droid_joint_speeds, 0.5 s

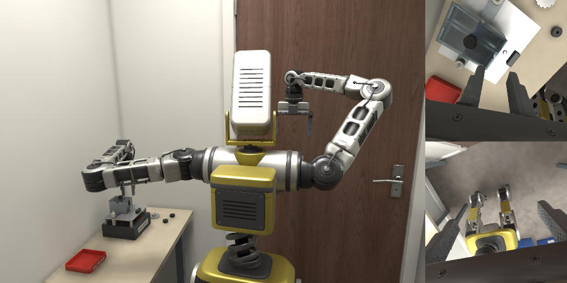R joints 148 33 -106 102 -40 98 -114, 322 -113 466, 0 0 -100, 0 -100 0, 110. L joints 104 117 -97 106 -95 96 13, 216 570 194, 1 0 -100, 41 -91 1, 31. Torso joints 448. Base. Camera -868 -159 707, 93 29 -23, 29 -96 -2

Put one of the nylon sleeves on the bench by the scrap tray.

[0.01, 0.00, 0.00, -0.02, 0.01, 0.02, -0.01, 0.00, -0.08, 0.20, -0.12, -0.23, -0.06, -0.22, -1.04, 0.72, -0.007, 0.000, 0.000, 0.000]
